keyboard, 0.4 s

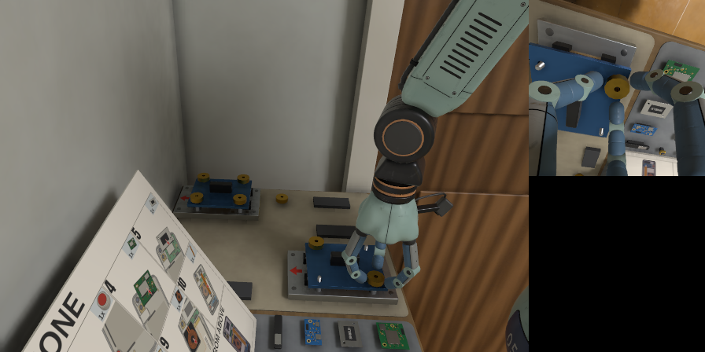R 189 461 495, 1 100 0, -29 0 -96, 33, tips 0 -25 147, 21 12 146, -22 12 147. Base. Camera 519, 1 50 86, 100 -2 0

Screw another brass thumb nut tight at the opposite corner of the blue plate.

> f4 q48
